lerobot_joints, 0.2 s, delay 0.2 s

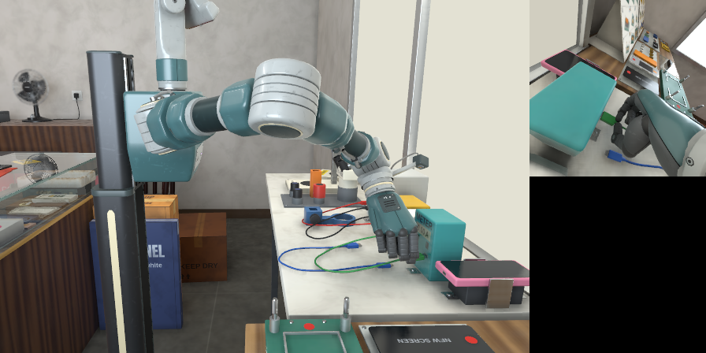R joints 108 49 -124 105 -114 93 -29, 542 -302 34, 20 -1 -98, -1 -100 0, 0, tips 16 37 107, 19 53 109, 7 44 71, -10 40 63, -21 39 57. Torso joints 583. Base. Camera 235 -969 358, 5 97 -22, 100 -4 1
{"j1.pos": 107.7, "j2.pos": 49.1, "j3.pos": -124.3, "j4.pos": 105.1, "j5.pos": -113.7, "j6.pos": 92.7, "j7.pos": -28.6, "grip.pos": 0, "thumb_x.pos": 15.7, "thumb_y.pos": 37.4, "thumb_z.pos": 106.9, "index_x.pos": 19.0, "index_y.pos": 52.6, "index_z.pos": 108.7, "middle_x.pos": 6.7, "middle_y.pos": 43.6, "middle_z.pos": 70.7, "ring_x.pos": -9.7, "ring_y.pos": 40.3, "ring_z.pos": 62.8, "little_x.pos": -20.8, "little_y.pos": 38.8, "little_z.pos": 56.6, "t1.pos": 583.1, "forward.pos": 0.0, "left.pos": 0.0, "turn_left.pos": 0.0}

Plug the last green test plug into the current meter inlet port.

{"j1.pos": 107.2, "j2.pos": 47.8, "j3.pos": -123.8, "j4.pos": 102.5, "j5.pos": -113.5, "j6.pos": 92.1, "j7.pos": -29.6, "grip.pos": 0, "thumb_x.pos": 19.7, "thumb_y.pos": 55.5, "thumb_z.pos": 95.8, "index_x.pos": 22.2, "index_y.pos": 35.6, "index_z.pos": 95.8, "middle_x.pos": 6.7, "middle_y.pos": 43.7, "middle_z.pos": 65.7, "ring_x.pos": -9.7, "ring_y.pos": 40.3, "ring_z.pos": 58.8, "little_x.pos": -19.8, "little_y.pos": 39.8, "little_z.pos": 53.6, "t1.pos": 583.2, "forward.pos": -0.2, "left.pos": 0.0, "turn_left.pos": 0.0}
